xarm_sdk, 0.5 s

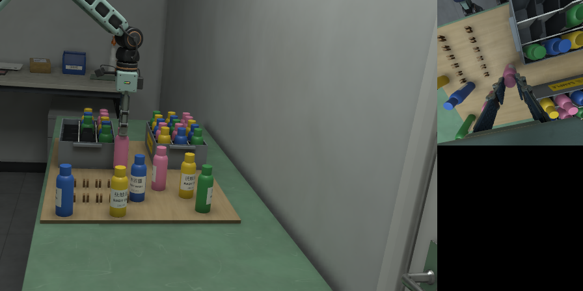R 532 74 169, 0 0 -100, -1 100 0, 27. Base. Camera 425 -1547 609, 24 93 -28, 97 -22 11
arm.set_servo_cartesian([532.1, 73.7, 169.3, 179.8, -0.2, -179.4])
arm.set_gripper_position(166)
base.move(0.0, 0.0, 0.0)

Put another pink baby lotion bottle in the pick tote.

arm.set_servo_cartesian([519.3, 89.5, 278.9, 179.8, -0.2, -179.4])
arm.set_gripper_position(0)
base.move(0.1, 0.0, 0.0)
